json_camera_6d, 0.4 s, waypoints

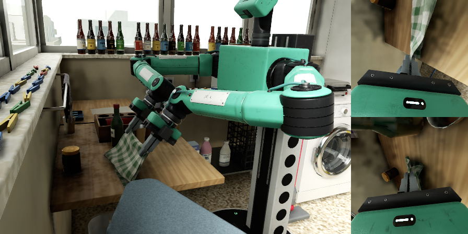R -176 54 1033, -62 79 1, 71 55 44, 3. L -99 112 843, -61 79 1, 71 54 44, 3. Camera 450, 3 -96 -28
{"right": {"position": [-0.176, 0.054, 1.033], "rotation": [-0.335, -0.281, 0.899, 0.710, 0.552, 0.437], "gripper": 0.003}, "left": {"position": [-0.099, 0.112, 0.843], "rotation": [-0.344, -0.278, 0.897, 0.713, 0.544, 0.442], "gripper": 0.003}}

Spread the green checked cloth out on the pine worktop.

{"right": {"position": [-0.136, 0.082, 1.057], "rotation": [-0.334, -0.278, 0.901, 0.678, 0.593, 0.434], "gripper": 0.006}, "left": {"position": [-0.060, 0.140, 0.867], "rotation": [-0.342, -0.278, 0.897, 0.678, 0.588, 0.441], "gripper": 0.006}}
